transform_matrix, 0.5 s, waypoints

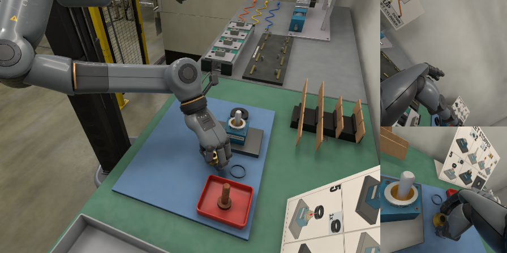R 453 -461 897, 0 1 -100, 62 -78 0, 38, tips 16 19 123, 26 74 125, 6 74 125, -13 40 66. L 424 214 1154, 4 -99 16, -100 -4 0, 96, tips 17 13 122, 29 -106 124, 6 -107 125, -18 -107 121. Base. Camera 445 -858 1379, -9 72 -69, 99 10 -3
right matrix: 0.782 0.623 0.004 0.453 0.623 -0.782 0.005 -0.461 0.006 -0.002 -1.000 0.897; gripper: 0.038; thumb: 0.016 0.019 0.123; index: 0.026 0.074 0.125; middle: 0.006 0.074 0.125; ring: -0.013 0.040 0.066
left matrix: -0.007 -0.999 0.038 0.424 0.165 -0.039 -0.986 0.214 0.986 -0.001 0.165 1.154; gripper: 0.096; thumb: 0.017 0.013 0.122; index: 0.029 -0.106 0.124; middle: 0.006 -0.107 0.125; ring: -0.018 -0.107 0.121
base: 0.000 0.000 0.000

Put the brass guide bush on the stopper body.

right matrix: 0.783 0.623 0.004 0.452 0.623 -0.783 0.005 -0.461 0.006 -0.002 -1.000 0.896; gripper: 0.022; thumb: 0.016 0.028 0.123; index: 0.025 0.064 0.125; middle: 0.006 0.064 0.125; ring: -0.013 0.040 0.067
